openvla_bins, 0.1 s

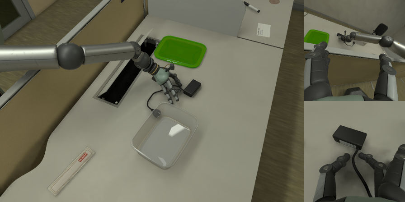R 135 -70 1138, 78 51 37, -21 76 -61, 20, tips 0 -20 145, 23 103 129, 0 18 147, -23 98 133. L -347 -505 1028, 71 69 -16, -57 42 -71, 126, tips 0 76 145, 23 -74 147, 0 -74 147, -23 -74 147. Camera 910, -3 -58 -81

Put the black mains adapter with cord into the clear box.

128 128 128 128 128 128 38 128 129 128 128 128 128 128 126 128 128 128 128 128 128 128 128 128 128 255 128 128 128 128 128 128 128 128 128 128 128 128
